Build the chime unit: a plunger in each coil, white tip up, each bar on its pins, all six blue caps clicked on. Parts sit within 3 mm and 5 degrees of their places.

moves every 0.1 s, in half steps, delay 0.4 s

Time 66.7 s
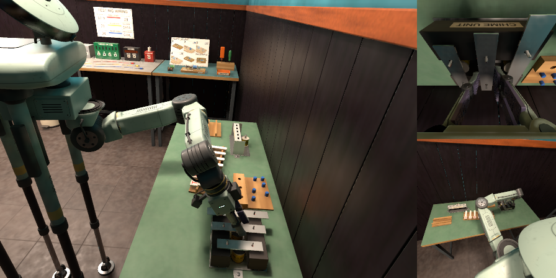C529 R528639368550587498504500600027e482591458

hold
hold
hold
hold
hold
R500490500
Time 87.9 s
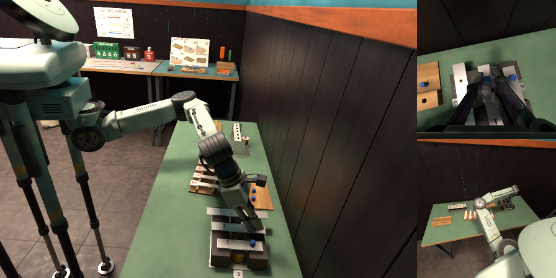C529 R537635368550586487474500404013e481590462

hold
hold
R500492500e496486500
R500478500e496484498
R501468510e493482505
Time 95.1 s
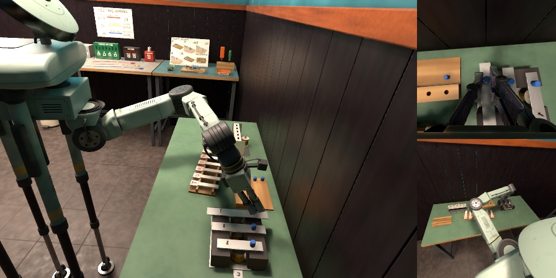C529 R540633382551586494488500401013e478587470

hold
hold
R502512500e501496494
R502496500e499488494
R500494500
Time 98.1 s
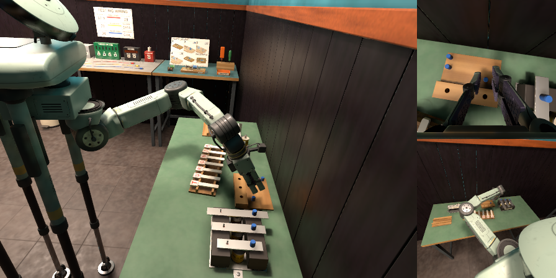C529 R545638411551586506512500401023e471588487

hold
hold
R500510500
R500522498
R500530498
R500526500
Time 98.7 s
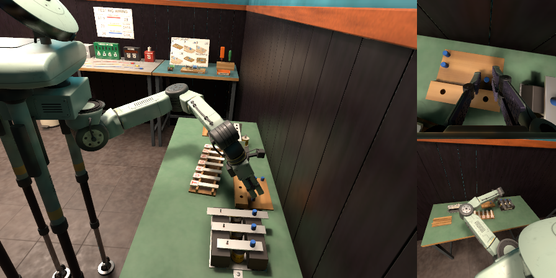C529 R545642412551586506512500401023e471591487

R500518502
R500510502
hold
hold
R500500500500500500477
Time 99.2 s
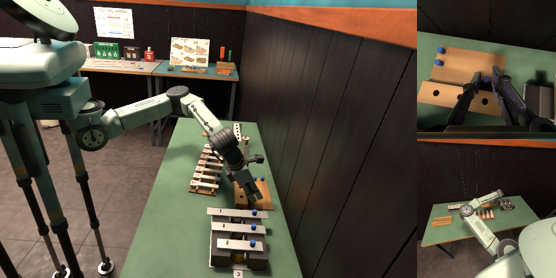C529 R545648412551586506512500401023e472594487

hold
hold
hold
hold
hold
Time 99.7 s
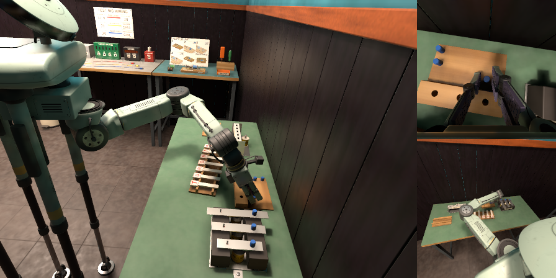C529 R545649412551586506512500401021e472594488

hold
hold
R500482500e498486496
R500464498e496478496
R498442496500502500500e494470495
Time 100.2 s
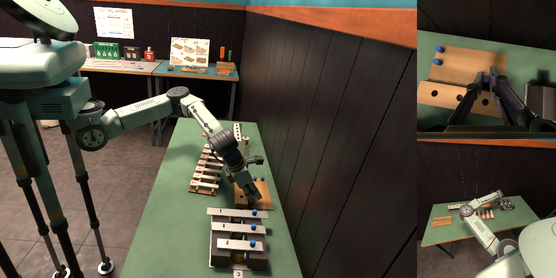C529 R545649412551586506512500401013e472594488

R495430489500506500500e493464493
R490432479500508500500
R483442468500508500500
R477454453500510500500
R472466441500512500500
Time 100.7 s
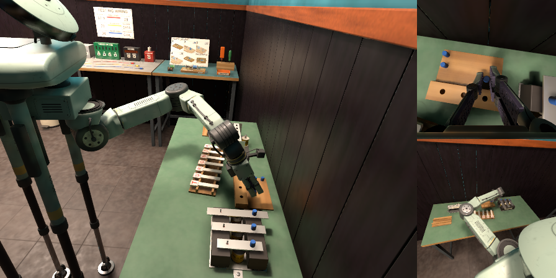C529 R545640411551586506511500401013e471590487

R465482430500514500500
R460490421500514500500e514488459
R455496409500518500500e517490452
R452498402500520500500e518492446
R449498398500520500500e521500440
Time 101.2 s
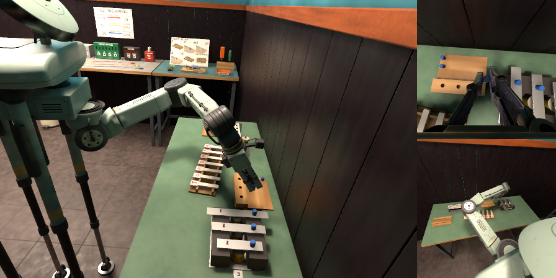C529 R540627400551586501502500400013e471584482

R448498400500518500500e527522435
R450500404500516500500e527528433
R454502407500514502500e519514432
R464504426500510500500
R471508447498508500500
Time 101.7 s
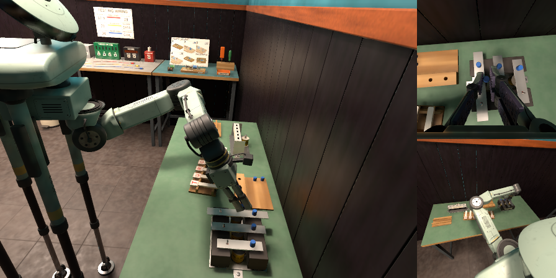C529 R528626375551586493486501401013e476582469

R485516472
R495520489
R500514498
hold
hold
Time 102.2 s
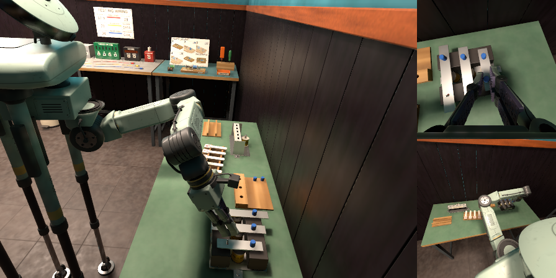C529 R518627355550586488476500403013e481585453

hold
R500506500
R500512500
R500516500
R500516500
R500518500
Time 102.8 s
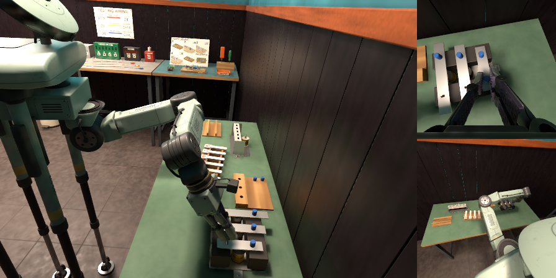C529 R518630355550586487476500403013e481587452

R500520500
R500526500
R500530500
R500532500
hold
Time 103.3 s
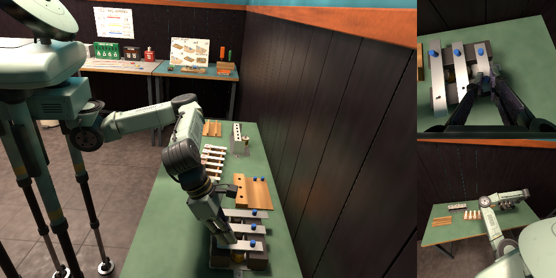C529 R518634355550586487476500403013e482589452

R500528500504500504500
hold
R500526500e500502498
R500512500e498494498
R500498500
